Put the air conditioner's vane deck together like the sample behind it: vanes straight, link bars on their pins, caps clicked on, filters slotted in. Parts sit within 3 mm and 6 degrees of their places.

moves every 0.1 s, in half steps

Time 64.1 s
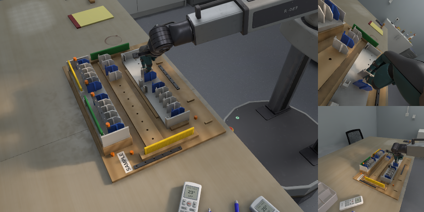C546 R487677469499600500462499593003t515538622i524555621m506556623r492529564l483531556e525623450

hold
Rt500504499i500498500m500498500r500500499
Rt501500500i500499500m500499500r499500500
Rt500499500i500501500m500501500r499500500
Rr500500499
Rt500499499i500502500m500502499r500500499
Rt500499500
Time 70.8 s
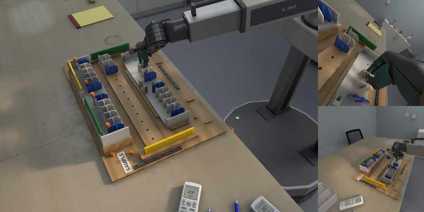C546 R483676476499600503464497593002t515538621i523555621m506556623r492528564l483531556e521623454

hold
hold
hold
Rt500504499i500498499m500498499
Rt500501500i500501500m500499500r501500500
Rt500499500m500501500r500500501
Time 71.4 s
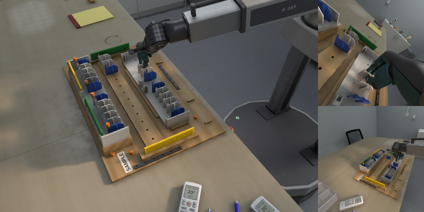C546 R483677476499600503464497593004t515537622i524556621m506557623r493528564l483531556e521623454

Rr499500500
Rt500499499i500501500m500501499r499500500
Rm500501500r500500499
Rt500498500i500502501m500502500
Rt500499500i500503500r500500502l500500502
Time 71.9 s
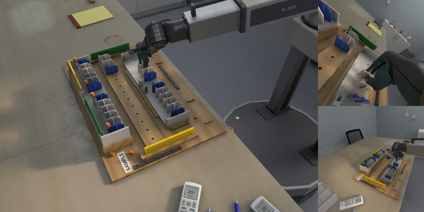C546 R483677476499600503464497593008t514535621i523558622m506559623r492528565l483531557e521623454

Ri500503501r499501505l500500508
Rm500501500l500500506
Rt501500501r499503506l500501508
Rr500502505l499501505
Rr500502504l499501504
